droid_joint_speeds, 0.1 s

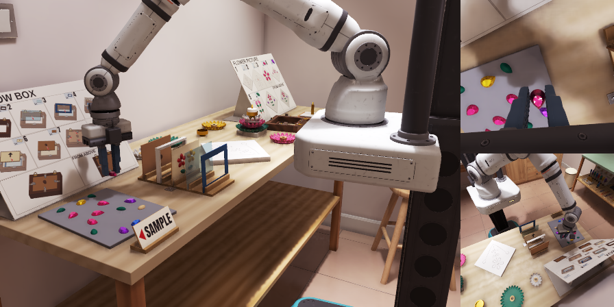R joints -26 54 85 0 41 53, 615 268 835, 0 0 -100, -46 -89 0, 19. Torso joints 543. Base. Camera -43 1089 1200, 36 -88 -31, -93 -37 0

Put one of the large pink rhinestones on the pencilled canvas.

[0.23, -0.43, 0.39, -0.01, 0.04, -0.36, 0.85, -0.001, 0.000, 0.000, 0.00]
